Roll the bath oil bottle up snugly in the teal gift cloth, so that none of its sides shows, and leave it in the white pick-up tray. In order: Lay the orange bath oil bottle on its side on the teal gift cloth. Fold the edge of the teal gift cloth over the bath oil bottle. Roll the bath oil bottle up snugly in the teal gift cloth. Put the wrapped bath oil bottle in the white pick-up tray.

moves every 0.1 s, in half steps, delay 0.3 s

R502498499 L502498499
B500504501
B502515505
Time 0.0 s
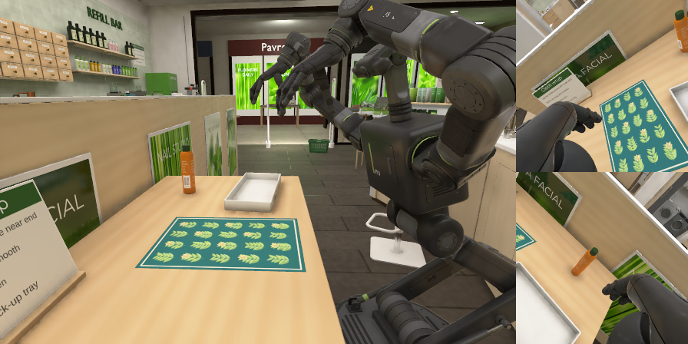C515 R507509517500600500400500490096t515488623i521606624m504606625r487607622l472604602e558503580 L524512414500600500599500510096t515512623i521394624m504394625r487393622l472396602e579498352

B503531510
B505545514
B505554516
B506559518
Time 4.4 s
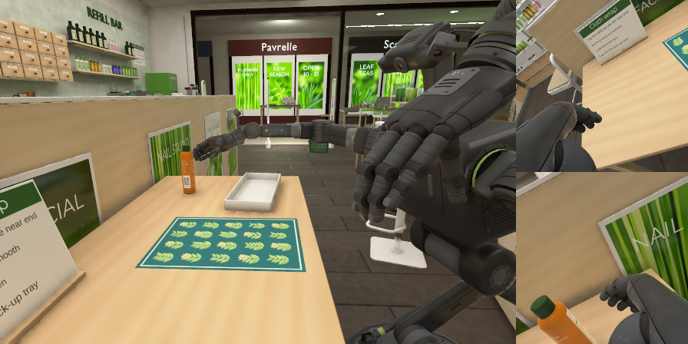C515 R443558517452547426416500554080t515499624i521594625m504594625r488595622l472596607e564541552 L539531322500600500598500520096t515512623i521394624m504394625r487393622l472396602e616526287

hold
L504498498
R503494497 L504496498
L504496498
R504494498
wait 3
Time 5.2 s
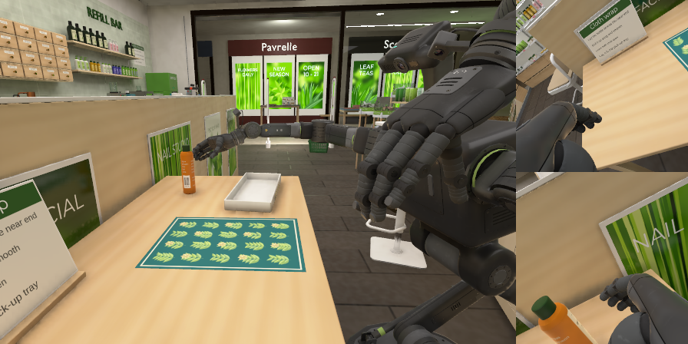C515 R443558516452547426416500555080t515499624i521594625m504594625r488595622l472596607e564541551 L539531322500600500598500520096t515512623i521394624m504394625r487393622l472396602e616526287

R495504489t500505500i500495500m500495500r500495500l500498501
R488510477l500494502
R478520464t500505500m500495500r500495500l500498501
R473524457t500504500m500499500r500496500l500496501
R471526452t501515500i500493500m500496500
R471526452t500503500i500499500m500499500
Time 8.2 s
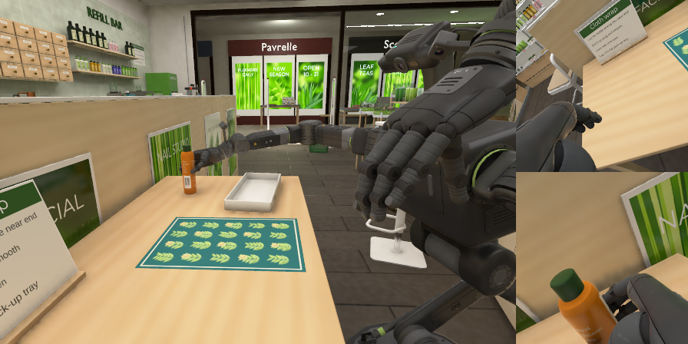C515 R431568499452547426416500554041t515518625i521572626m504575625r488572622l472572609e550541544 L539531322500600500598500520096t515512623i521394624m504394625r487393622l472396602e616526287

Rr500497499
Rt500521495i500487497
hold
hold
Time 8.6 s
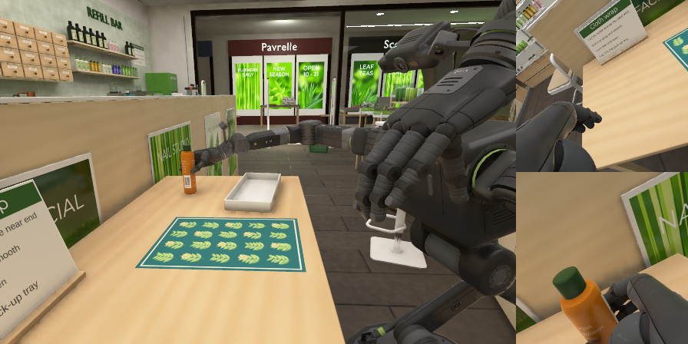C515 R431568499452547426416500555037t516520624i521571625m504573625r487572622l472569610e550541544 L539531322500600500598500520096t515512623i521394624m504394625r487393622l472396602e616526287

R503472497507498497500
R506444493517496495500e496470495
R510410483527492493500
R519402472533490490500
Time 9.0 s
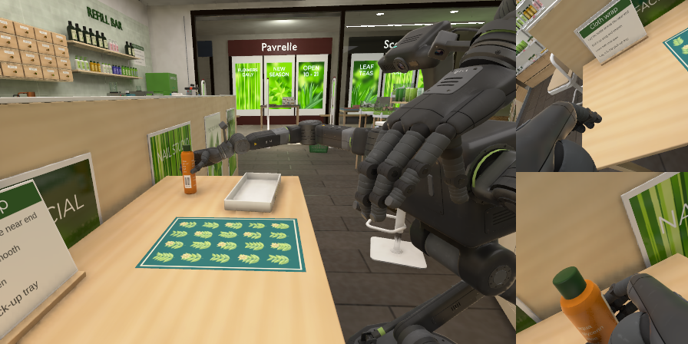C515 R431568499452547426416500555037t516519624i521570625m504573625r487571621l472568610e550541544 L539531322500600500598500520096t515512623i521394624m504394625r487393622l472396602e616526287

R529418455536488489500
R538446440538490488500
R547480427538490488500
R556496417538490488500
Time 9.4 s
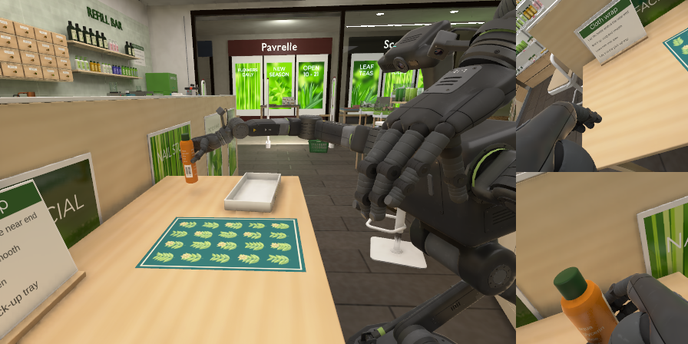C515 R433556497458561433414496550037t515519624i521570625m504573625r487572621l472568610e549535542 L539531322500600500598500520096t515512623i521394624m504394625r487393622l472396602e616526287

R561506413538490488500e482468473
R561506409538490488500e475462467
R559508409536490487500e468458457
R559510409536488487500
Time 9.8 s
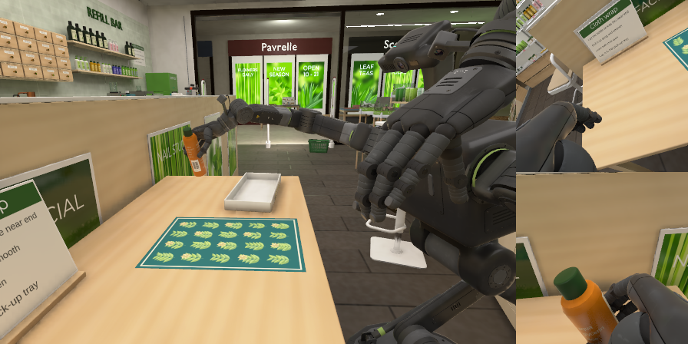C515 R442551484468580449410491542037t515519624i521570625m504573625r487572621l472568610e546528539 L539531322500600500598500520096t515512623i521394624m504394625r487393622l472396602e616526287

R560510411538488488500
R560512411538490488500
R560510411536490489500
R561510409536490487500e462452412
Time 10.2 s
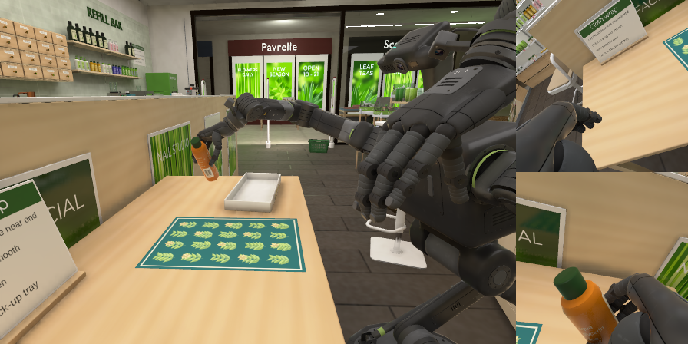C515 R452553468477592467407489535037t515519624i521570625m504573625r487572621l472568610e541521532 L539531322500600500598500520096t515512623i521394624m504394625r487393622l472396602e616526287

R560510411538490486500
R559512409538488486500
R560514411538488488500
R560514411536490489500
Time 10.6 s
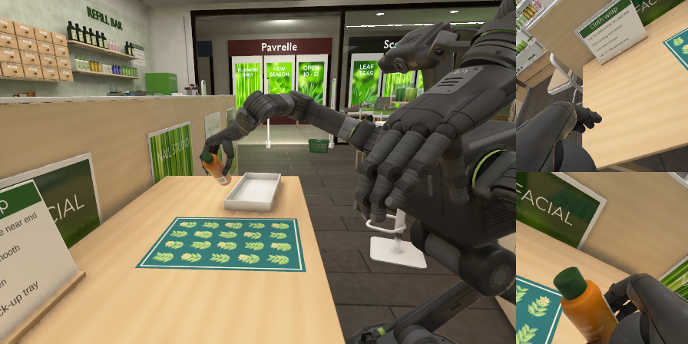C515 R466557449488599494403490524037t515519624i521570625m504573625r487572621l472568610e533512517 L539531322500600500598500520096t515512623i521394624m504394625r487393622l472396602e616526287

R560516411536490489500t499521495i499488497r501497500
R557522415534490488500
R552540423530492489500
R546556435525494492500
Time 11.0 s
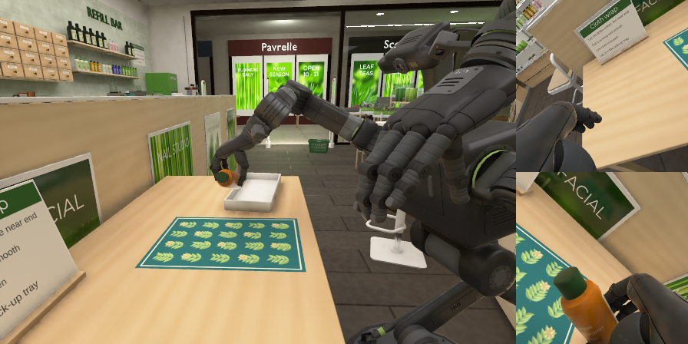C515 R478560432496598519401493514037t516519624i521570625m504573625r487572621l472568610e527505495 L539531321500600500598500520096t515512623i521394624m504394625r487393622l472396602e616526287

R539566449517494495500
R529566461511496495500e495526433
R521556473507498497500e498522449
R515540480506498498500e495524463
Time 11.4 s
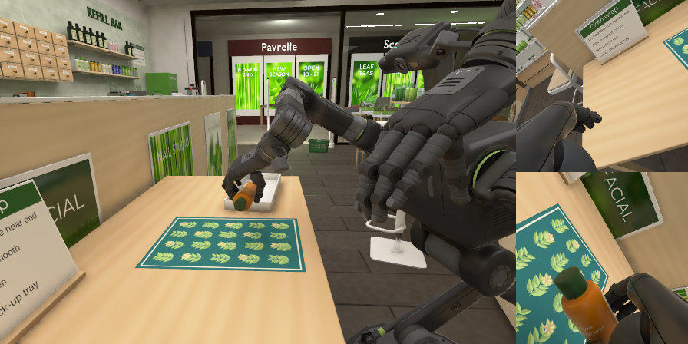C515 R489568416501592540400498508037t515519624i521570625m504573625r488572622l472568610e524506472 L539531321500600500598500520096t515512623i521394624m504394625r487393622l472396602e616526287

R509520492e496518480
Re499504494
hold
R501494502
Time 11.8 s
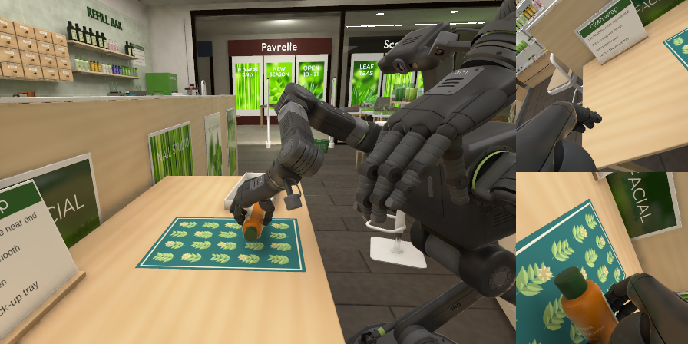C515 R493580410503588547400500506037t515519624i521570625m504573625r488572622l472568610e523511461 L539531321500600500598500520096t515512623i521394624m504394625r487393622l472396602e615526287

hold
hold
hold
R500500500503498501500
R498504501504496500500
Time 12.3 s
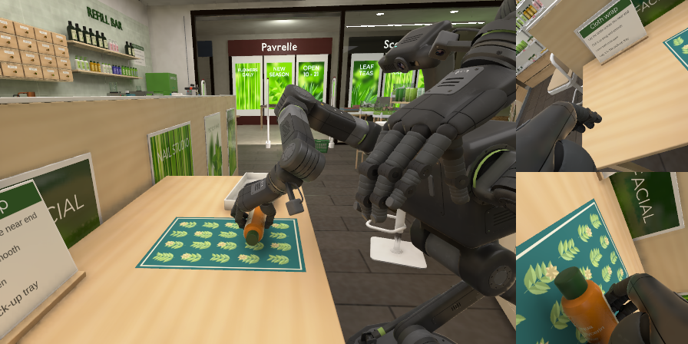C515 R494580409503588547400500505037t515519624i521570625m504573625r488572622l472568610e523511461 L539531321500600500598500520096t515512623i521394624m504394625r487393622l472396602e616526287

R497508499506496499500
R497508499504496500500
R499508498504496500500
R500508500504496500500
R500508500504496500500t498521495r500496499
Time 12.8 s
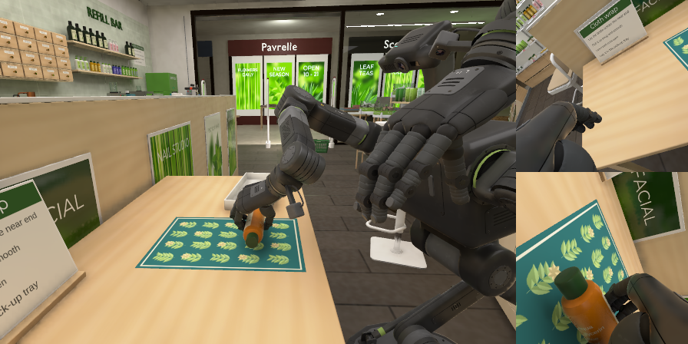C515 R493581409502587548400500504037t515519624i521570625m504573625r488572622l472568610e523512460 L539531321500600500598500520096t515512623i521394624m504394625r487393622l472396602e616526287

R501510502
R501510502500500500500
R501508502
R501508502
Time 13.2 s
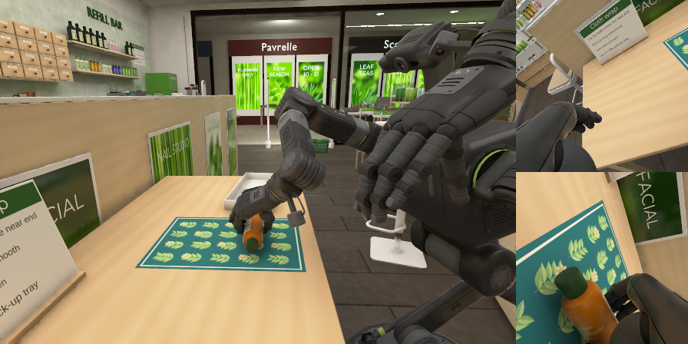C515 R492584409500585552400500501037t515519624i521570625m504573625r488572622l472568610e523513458 L539531321500600500598500520096t515512623i521394624m504394625r487393622l472396602e616526287

R503510501
R503496501
hold
hold
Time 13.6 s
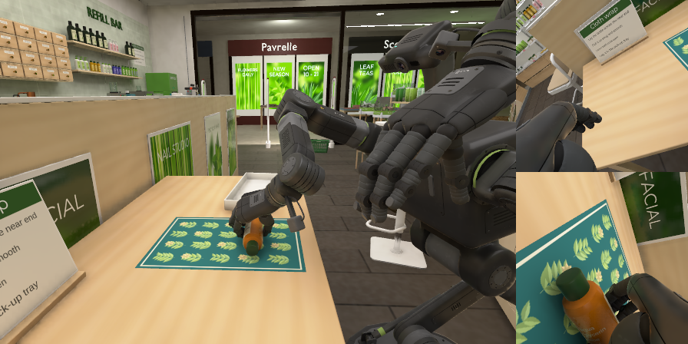C515 R492586409500585552400500501037t514519624i520570625m504573625r487572622l472568610e523514457 L539531322500600500598500520096t515512623i521394624m504394625r487393622l472396602e616526287

hold
hold
hold
Rt500513498i500493499m500495499r501498499
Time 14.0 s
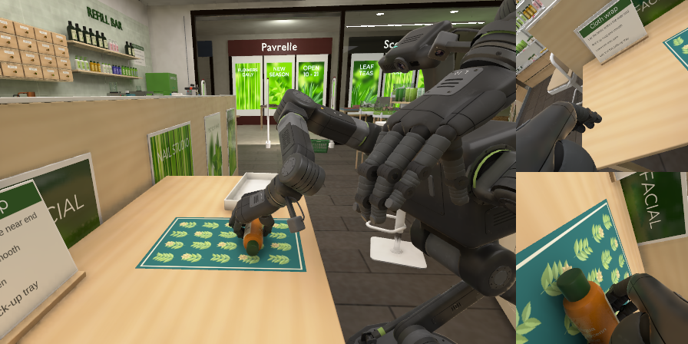C515 R492586408501585552400500501037t514519624i521570625m504573625r487572622l472568610e523514457 L539531321500600500598500520096t515512623i521394624m504394625r487393622l472396602e616526287

Rt500502500i500499500m500499500r500499500
Rt500499500i500501500m500501500r500501500l500501500
Rt500499500i500502500m500502500r500502500l500502500
R502498504t499499500i500502500m500502500r500503500l500503500
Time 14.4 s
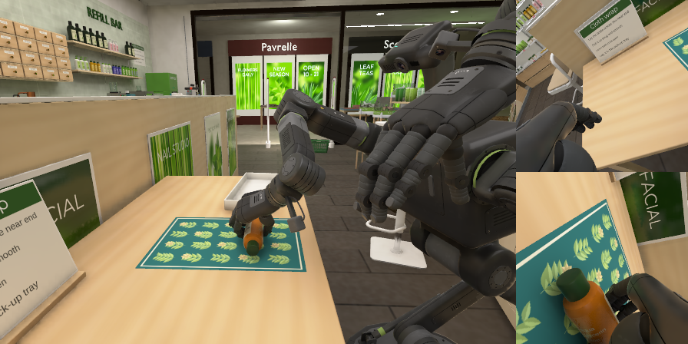C515 R492586408500585552400500501037t514519624i521570625m504573625r488572622l472568610e523514457 L539531321500600500598500520096t515512623i521394624m504394625r487393622l472396602e616526287

Rt499498500i500502500m500503500r500503500l500504500
Rt500494500i500509500m500507500r500508500l500510500
Rt500494500i500509500m500507500r500508500l501513500
Rt501496500l501510500
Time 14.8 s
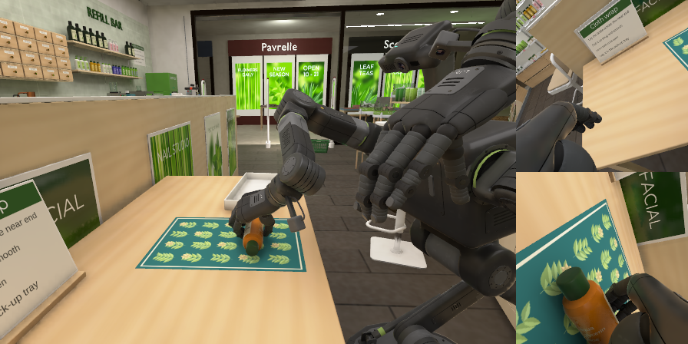C515 R492586408500585552400500501042t514517624i521572626m504575625r487574622l472569610e523514457 L539531321500600500598500520096t515512623i521394624m504394625r487393622l472396602e616526287

Rt501499500l500507499
hold
hold
R503490501
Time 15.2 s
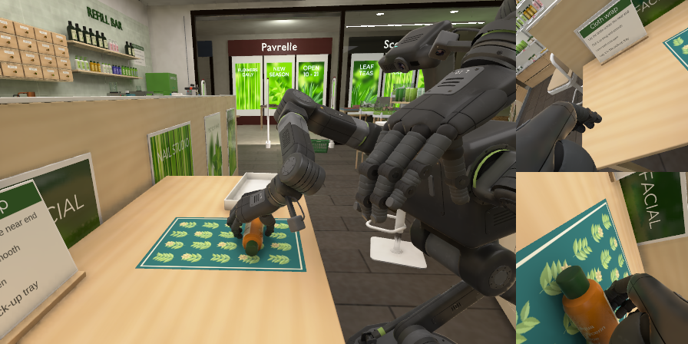C515 R492586409500585552400500501056t514511624i521581626m504582625r487582622l473583610e523514457 L539531321500600500598500520096t515512623i521394624m504394625r487393622l472396602e616526287

R503472501
R503450501498500501500
R505432502494500501500
R509432505487500499500
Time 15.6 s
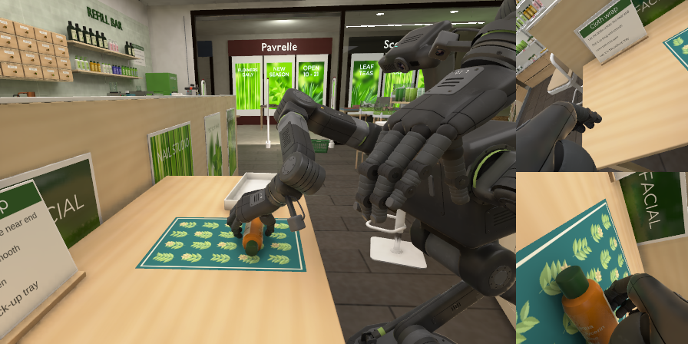C515 R493585409500585552400500501056t515511624i521582626m504582625r487582622l472585609e523514457 L539531321500600500598500520096t515512623i521394624m504394625r487393622l472396602e616526287

R513452505478502501500
R516474506474502500500
R515486504474502500500
R512488503481502502500
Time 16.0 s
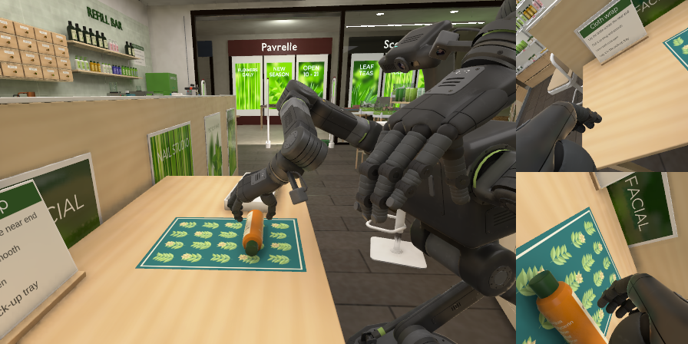C515 R493574408500588548400500501056t515511624i521582626m504582625r487582622l472585609e525508461 L539531321500600500598500520096t515512623i521394624m504394625r487393622l472396602e616526287

R508494503
hold
R501498502499500498500
hold
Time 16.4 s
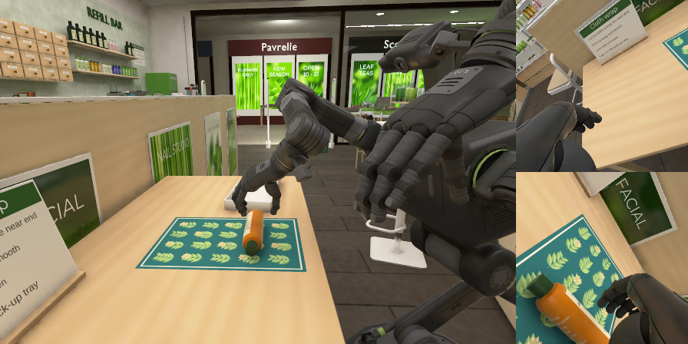C515 R496571408500594533400499502056t515511624i521582626m504582625r487582622l472585609e524506469 L539531322500600500598500520096t515512623i521394624m504394625r487393622l472396602e616526287

Rt500503500i500498500m500498500r500498500l500497500
R512500503494500501500t500508500i500493500m500492500r500493500l500491500
R523500503487502501500t500508500i500492500m500491500r500492500l500493500
R534500503481502502500i500497500m500499500l500495500
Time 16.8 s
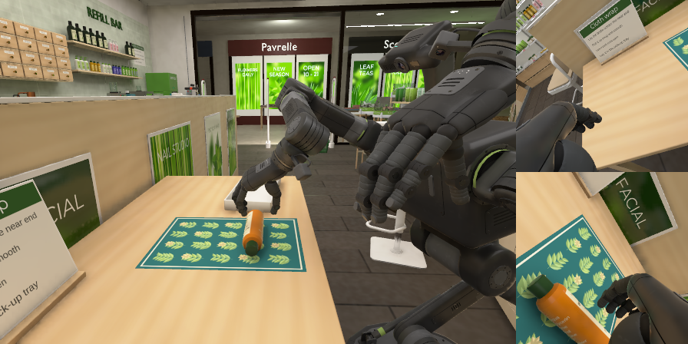C515 R496571408501595532400500502056t515511624i521582626m504582625r487582622l472585609e524506470 L539531321500600500598500520096t515512623i521394624m504394625r487393622l472396602e616526287

R540502502477502501500t500499500i500498500m500499500r500499500l500498500
R545502503474502500500t500503500i500495500m500495500r500496500l500495500
R545502503471504499500t500504500m500494500
R540506502474502500500
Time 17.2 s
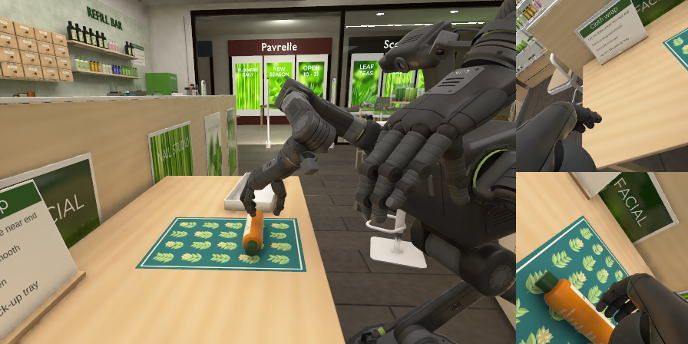C515 R501571408500597523400499503042t515519624i521575626m504576626r487575622l472577609e524506473 L539531321500600500598500520096t515512623i521394624m504394625r487393622l472396602e616526287

R538512501478502501500t500506499i500496499m500498499
R531524502485502500500t500502500i501500500m500499500
R522534501i500501500
R516544502497500499500
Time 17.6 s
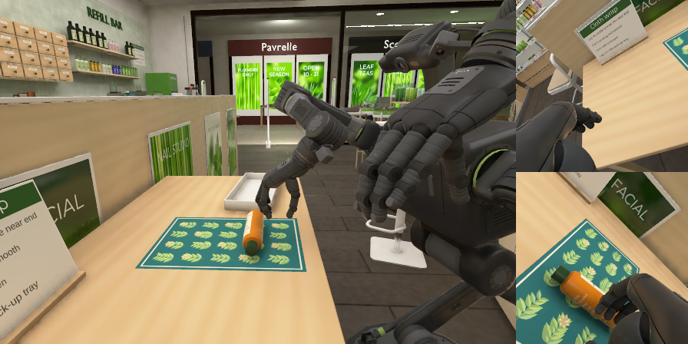C515 R509573408500600505400500505033t515522625i521570626m504571625r487571622l472573609e524507480 L539531322500600500598500520096t515512623i521394624m504394625r487393622l472396602e616526287

R512550502
R510544502
R507538501
R503524501e496508491
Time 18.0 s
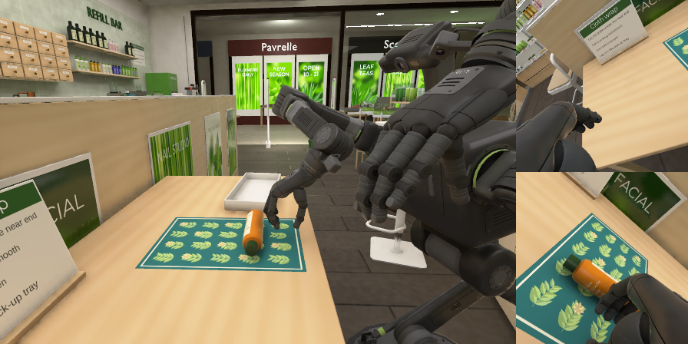C515 R513580407500600500400500505031t515524624i521570625m504570625r487571622l472573609e522510481 L539531321500600500598500520096t515512623i521394624m504394625r487393622l472396602e616526287

R501514502
R502504504
Rm500501500
hold
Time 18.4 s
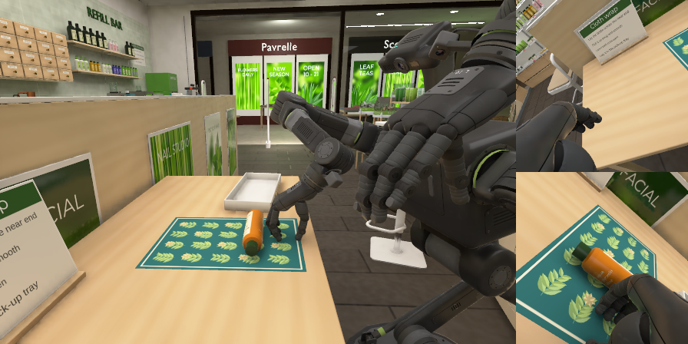C515 R514587407500600500400500505032t515523625i521570625m504570625r487571622l472573609e520514479 L539531321500600500598500520096t515512623i521394624m504394625r487393622l472396602e616526287

hold
R499504503t500504500i500496500m500496500r500495500l500495500
R497504503t500505500i500495500m500495500
R493502503r500495500l500495500
R491502504t500506500i500495500m500495500r500495500l500495500
R491504504t500505500i500495500m500495500r500495500l500495500
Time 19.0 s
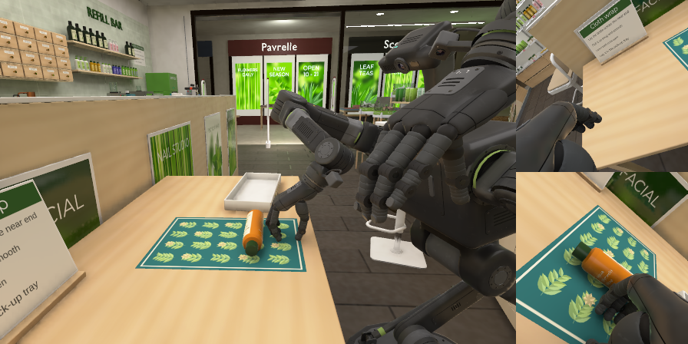C515 R514587407500600500400500505031t515523625i521570625m504570625r487570622l472572609e521514479 L539531321500600500598500520096t515512623i521394624m504394625r487393622l472396602e615526287

R491504504t500506500i500495500m500495500r500495500l501495500
R491504504t500507499i500495500m500495500r500495500l501495500
R489502505t500507499i500495500m500495500r500495500l500495500
R491502504t500507499i500495500m500495500r500495500l500496500
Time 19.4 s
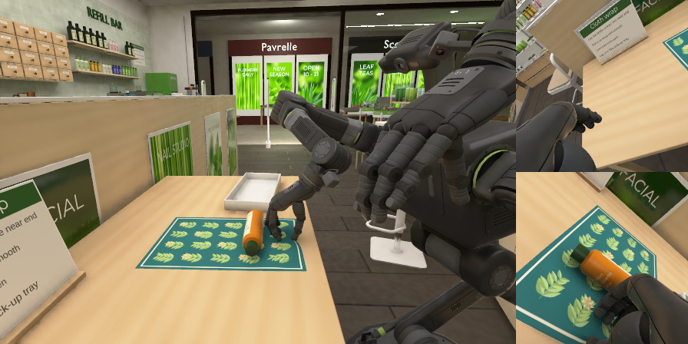C515 R512587407500600500400500505021t515527625i521564625m504563625r487563622l472565609e520514480 L539531321500600500598500520096t515512623i521394624m504394625r487393622l472396602e615526287

R494502502i500495500m500495500r500494500l500496500
R499502503t501505500i500496500m500495500r500494500l500496500
Rt501504500i500495500m500495500r500494500l500496500
Rt500505500i500495500m500495500r500494500l500495500
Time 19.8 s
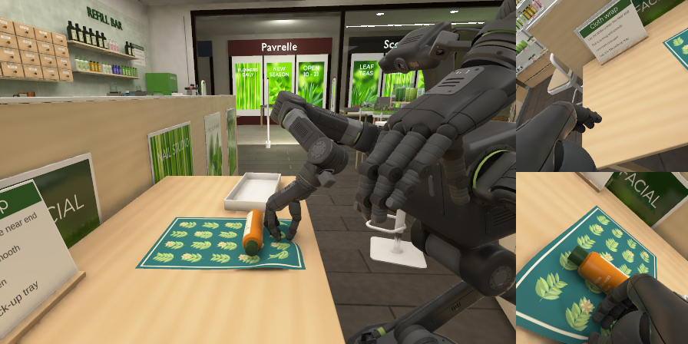C515 R510587407501600500400501505008t514533624i521557625m504557625r487557622l472559609e520515480 L539531321500600500598500520096t515512623i521394624m504394625r487393622l472396602e615526287

Rt500505500i500495499m500495500r500495500l500495500
Rt500505500i500495499m500496500l500495500
Rt500506500
R501498502500500500500t500507499
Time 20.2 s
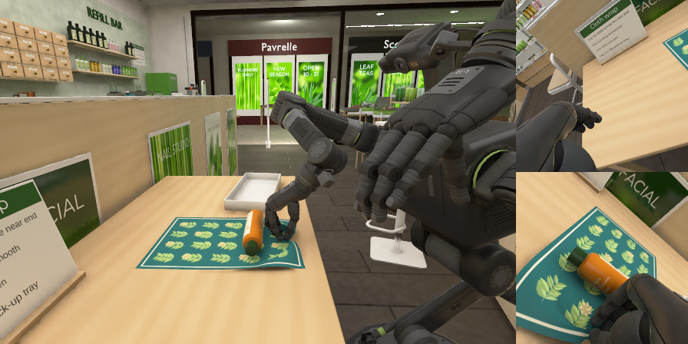C515 R510587407500600500400500505000t515537624i521552626m504551625r487550622l472554609e520515480 L539531321500600500598500520096t515512623i521394624m504394625r487393622l472396602e615526287

Rt500508499
R500496504t501508498i500496499m501497499
R498488505t502516494i499491497m501495498
R493480503t503523489i498486494m501493496
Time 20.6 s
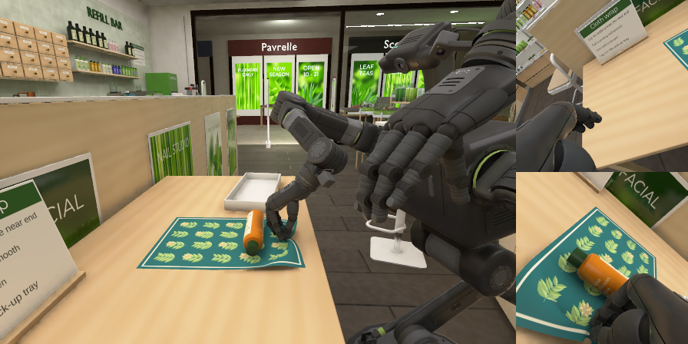C515 R510587407500600500400500505000t515540625i521550626m504548626r487547622l472549609e520514480 L539531321500600500598500520096t515512623i521394624m504394625r487393622l472396602e615526287

R488476503t503523489
R491480504t503522490i499486494
R495486504
R499492503
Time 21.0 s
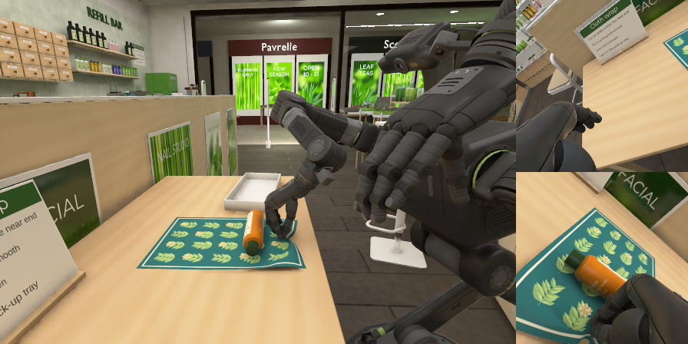C515 R509585407500600500400500505000t514543625i521550626m504547626r487547622l472549609e521514481 L539531321500600500598500520096t515512623i521394624m504394625r487393622l472396602e615526287

hold
hold
R501498502
hold
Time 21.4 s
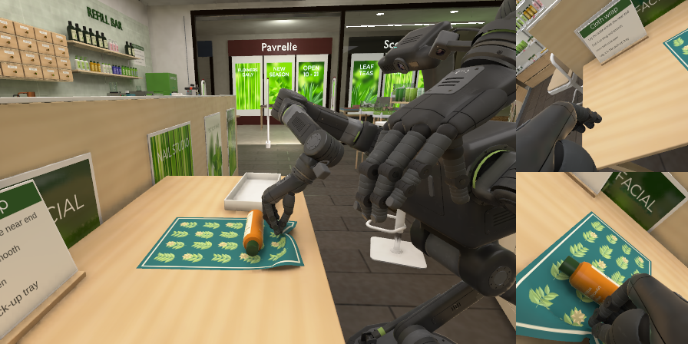C515 R508582408500600500400500505000t515545624i523550626m504547625r487547622l472549609e521513482 L539531322500600500598500520096t515512623i521394624m504394625r487393622l472396602e616526287

hold
R500500504
hold
hold
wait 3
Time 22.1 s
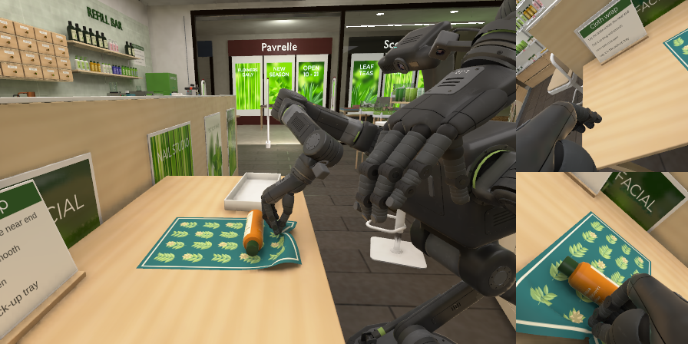C515 R508583408500600500400500505000t515545624i524550625m504547625r487547622l472549609e521513483 L539531321500600500598500520096t515512623i521394624m504394625r487393622l472396602e616526287

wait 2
R494482501
R483466501
R470454502
R460454504
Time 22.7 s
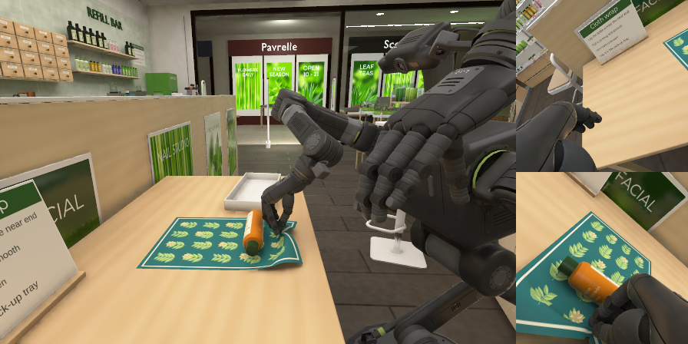C515 R508583408500600500400500505000t515545624i524550625m504547625r487547622l472549609e521513483 L539531321500600500598500520096t515512623i521394624m504394625r487393622l472396602e616526287

R447462503
R437474505
R431488506
R431500506t500498501i497501500m500504500r500504500l500504500
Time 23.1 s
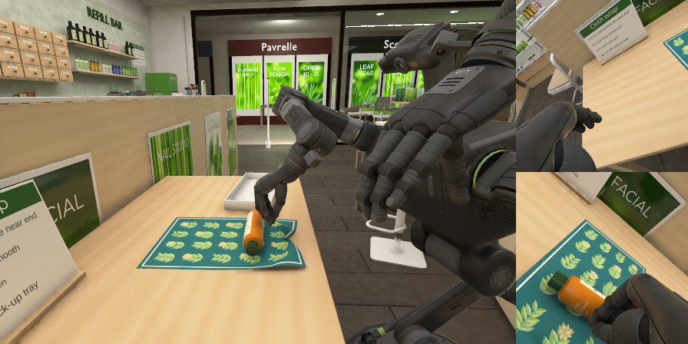C515 R502575408500600500400500505000t515545624i524550625m504547625r487547622l472549609e522510485 L539531321500600500598500520096t515512623i521394624m504394625r487393622l472396602e616526287

R431510506501500502500
R433518505t501500500i498500500m500503500
R437526505t501503499i499497499
R441532506m500499500
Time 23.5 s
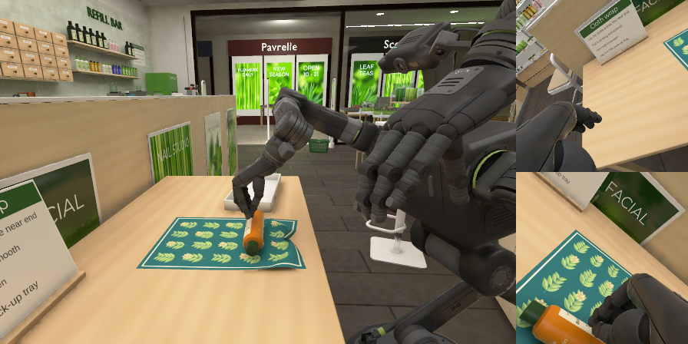C515 R489572408501600500400501505000t515544624i523550626m504548625r487547622l472550609e522512486 L539531321500600500598500520096t515512623i521394624m504394625r487393622l472396602e616526287

R448534505
R459532505t501504499
R471526504t500503499i500498499
R481518502
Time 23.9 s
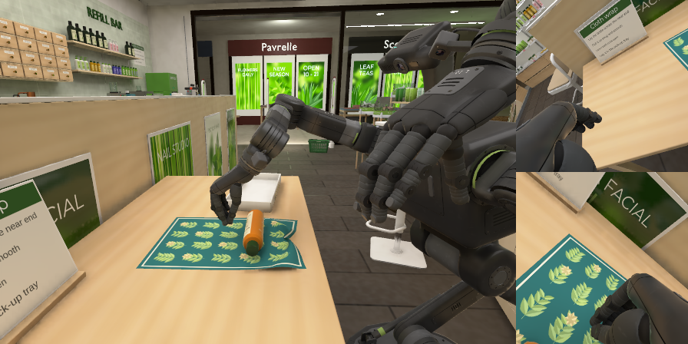C515 R477577409500600501400500505000t515542625i521552626m504551625r487551622l472553609e520517485 L539531321500600500598500520096t515512623i521394624m504394625r487393622l472396602e616526287

R490510502
Ri500497499
hold
hold
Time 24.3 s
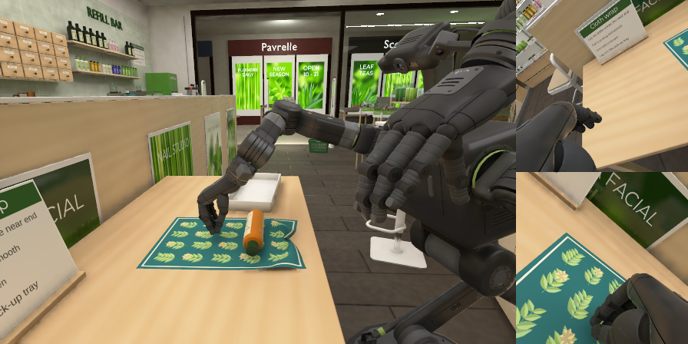C515 R468583410500600501400500505000t514543625i521552626m504550626r487551622l472553609e518521483 L539531321500600500598500520096t515512623i521394624m504394625r487393622l472396602e616526287

hold
hold
hold
hold
Rt501504499i499497499
hold
hold
Rt501503499
Ri500497499
hold
hold
Rt500503499
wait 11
Rt501504499i499496499
hold
R501488502t501502499i499498499m500501499r500501500l500501500
R501468502t500494500i500509501m500508500r500508500l499508501e506480499
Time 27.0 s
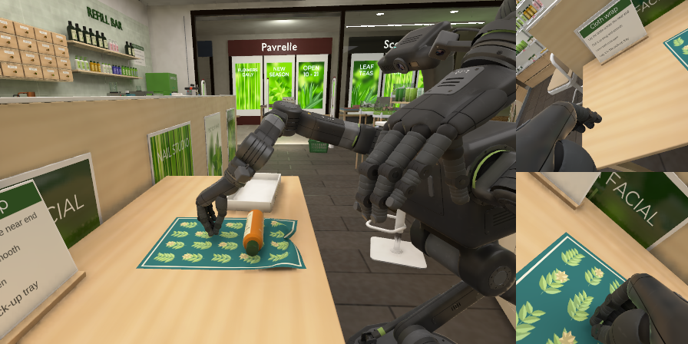C515 R468584410500600500400500505000t514543624i522552626m504550626r487551622l472553609e518522483 L539531321500600500598500520096t515512623i521394624m504394625r487393622l472396602e616526287

R510446502t500484500i501515500m499519502r500516500l500515501
R524436501t501481500i500513499m500514500l501517500
R542444502i500512499m500513500r501509499
R561460500r500507500l501507499
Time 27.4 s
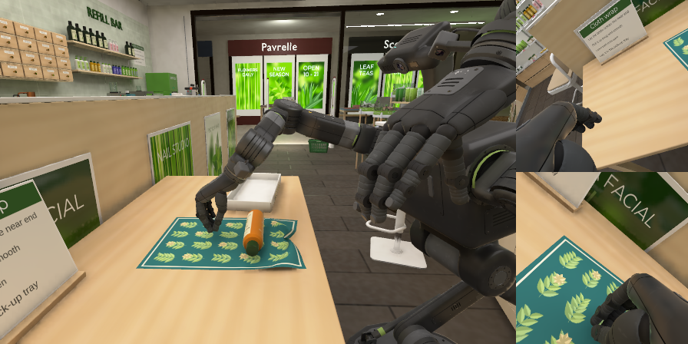C515 R468580410500600500400500505000t514540624i521556626m504554625r487555622l471557610e519520483 L539531321500600500598500520096t515512623i521394624m504394625r487393622l472396602e616526287

R580478498i500504500
R596490496l500501500
R602496495r500501500
R603500497499500498500
